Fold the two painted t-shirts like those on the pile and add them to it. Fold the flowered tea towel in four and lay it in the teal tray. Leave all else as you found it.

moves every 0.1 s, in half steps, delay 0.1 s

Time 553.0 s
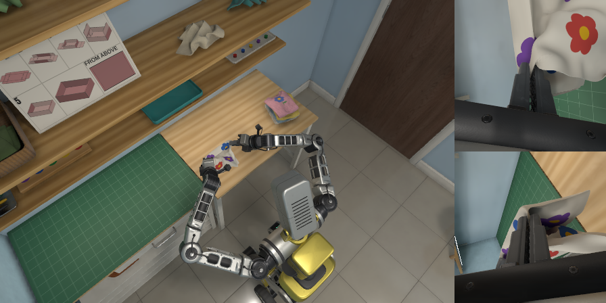C560 R496808442422556529561578513002e601811442 L468808419487559580505581442003e455802310

R496504513523484485500e494490497 L494506511489512516500
R495510515514484486500 L493512515490516513500
R491518517504482488500 L491516517492520511500
R491522519500482490500 L491520517492522509500
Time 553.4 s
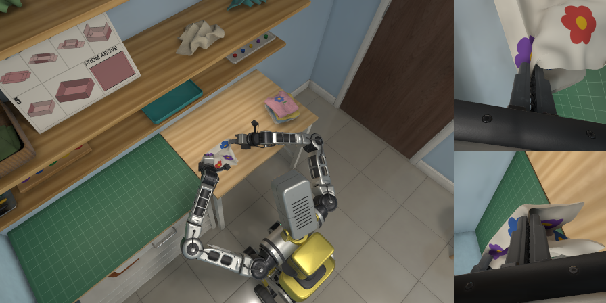C560 R495810445425561527566568530002e599809441 L467810422489563577490576436003e456801314

R493520517498482489500 L493518517493522507500
R493518515498480489500 L493518517493522507500
R491518517500480490500 L491520517493522507500
R491520517500482490500 L491520517493522507500
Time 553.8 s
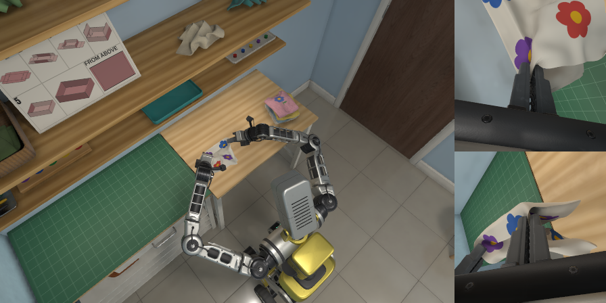C560 R493814449427567515566564539002e597811442 L465814426498567574475572435003e455804318

R491520517500482488500 L493518517492524509500
R493520517500482488500 L493520517492524509500
R493520517500482490500 L491520517493522507500
R493520515500482490500 L491520517493522507500
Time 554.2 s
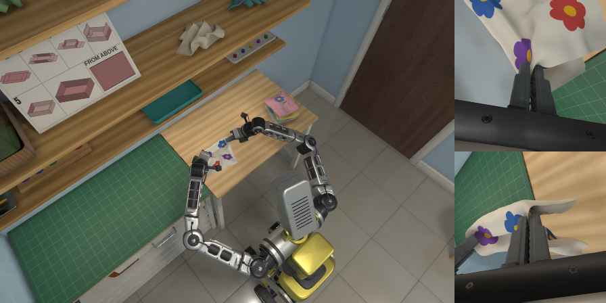C560 R491819453432573505566558548002e592812441 L463819429507571570459566437003e456806323

R493520517500480490500 L493518515492522509500
R493518517500480490500 L493520515492522509500
R493518517500482490500 L492520515493522507500
R493520515499486492500 L492522515493520507500
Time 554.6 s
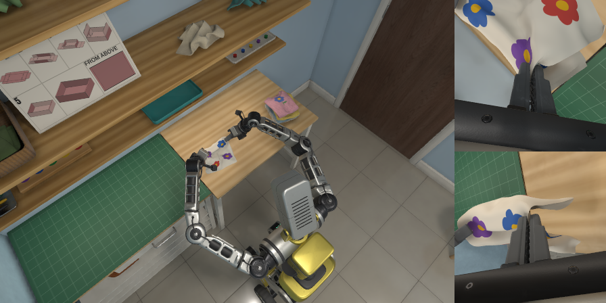C560 R490823456437577496562554557002e586813439 L462822432513575565447561441003e458808330

R495524515501490494500 L493524515493518507500
R495526515501492494500 L495526515495516507500
R495526515499494494500 L495526515495516505500
R494526513499494496500 L496526513495516505500
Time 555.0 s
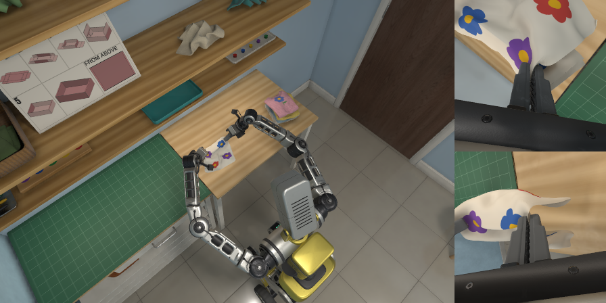C560 R488828460442581490560550562002e580813437 L461828436519579558435554447003e462810337

R495526515501492496500 L496526513495516507500
R495526515501492496500 L494524513493516507500
R496524513501492496500 L494522513493516505500
R498514510 L498514510497510504500
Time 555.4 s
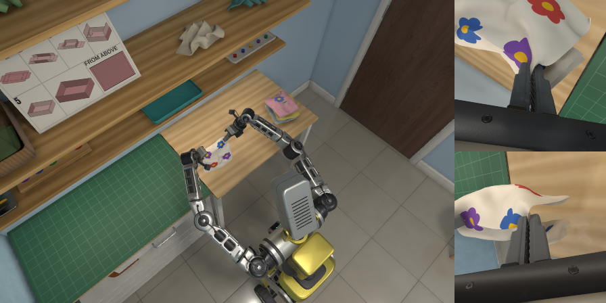C560 R487834463445583486558549566002e575814435 L459834439522583552427549453003e467811344

R500504502 L499506504
hold
hold
hold
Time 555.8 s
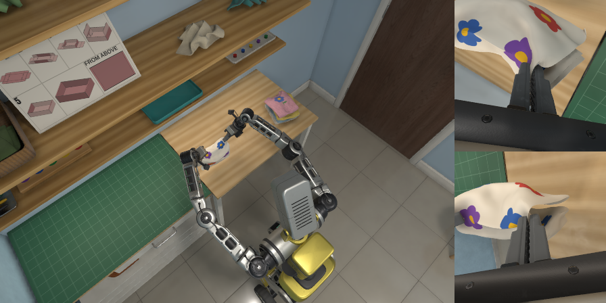C560 R487835463446583486557548566002e574815435 L459835440523583551425548455003e469811347

hold
hold
hold
hold
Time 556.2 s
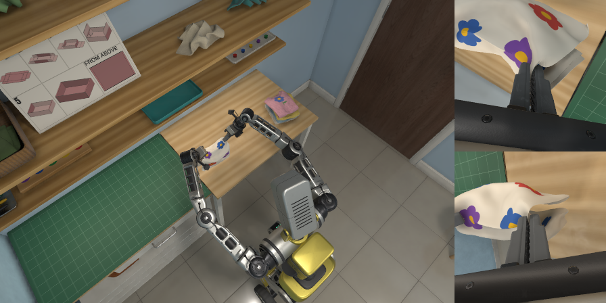C560 R487835463446583486557548566002e574815435 L459835440523583551425548455003e469811347

hold
hold
hold
hold
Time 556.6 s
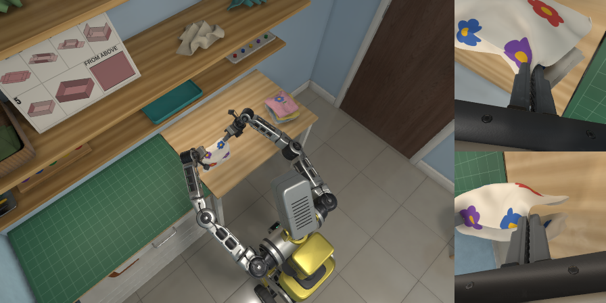C560 R487835463446583486557548566002e574815435 L459835440523583551425548455003e469811347

hold
hold
hold
hold
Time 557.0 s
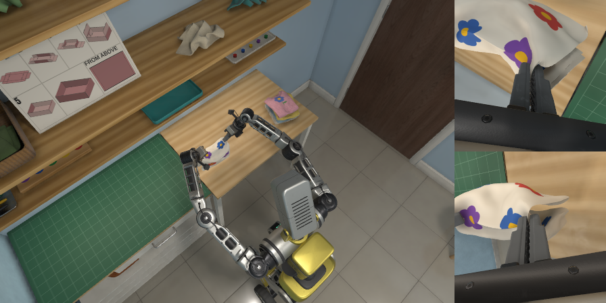C560 R487835464446583486557548566002e574815435 L459835440523583551425548455003e469811347

hold
hold
hold
hold
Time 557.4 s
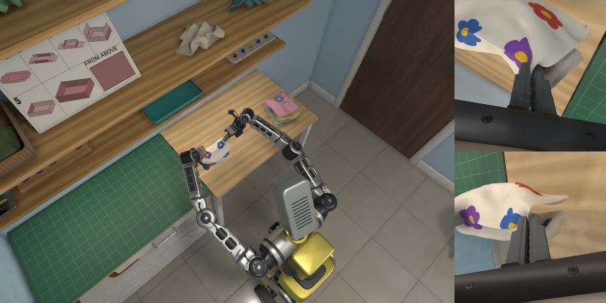C560 R487835464446583486557548566002e574815435 L459835440523583551425548455003e469811347

hold
hold
hold
hold
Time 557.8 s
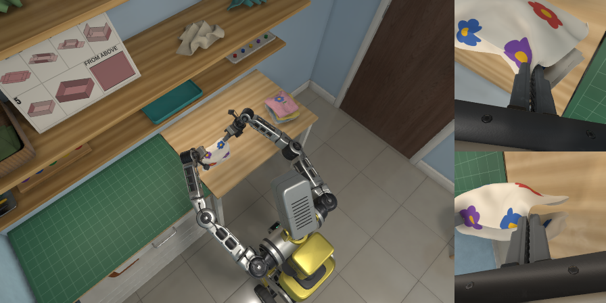C560 R487835463446583486557548566002e574815435 L459835440523583551425548455003e469811347

hold
hold
hold
hold
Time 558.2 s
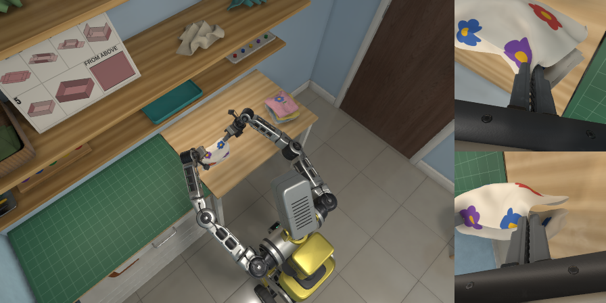C560 R487835463446583486557548566002e574815435 L459835440523583551425548455003e469811347

hold
hold
hold
hold
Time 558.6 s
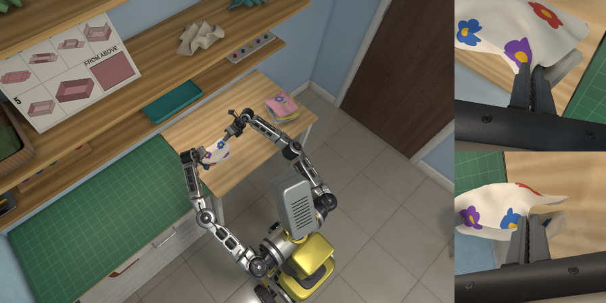C560 R487835463446583486557548566002e574815435 L459835440523583551425548455003e469811347

hold
hold
hold
hold
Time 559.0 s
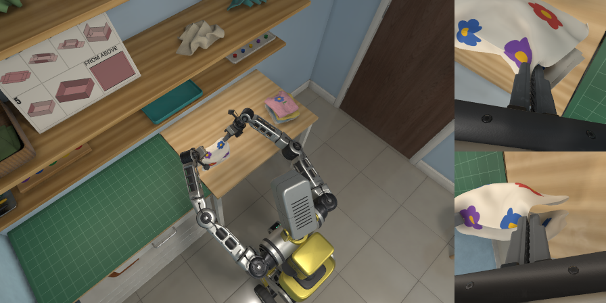C560 R487835463446583486557548566002e574815435 L459835440523583551425548455003e469811347

hold
hold
hold
hold
R497514506499498504500 L497514504504502499500
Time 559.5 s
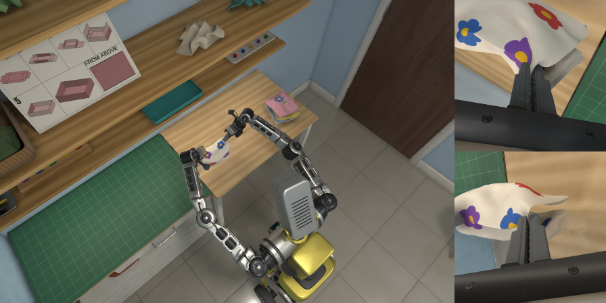C560 R487835463446583486557548566002e574815435 L459835440523583551425548455003e469811347

R494528509499498508500 L493528507509504497500
R492536511500498510500 L490536509511504498500
R492534509500496512500 L492534509511502498500
R492534509500496512500 L492534509512502498500
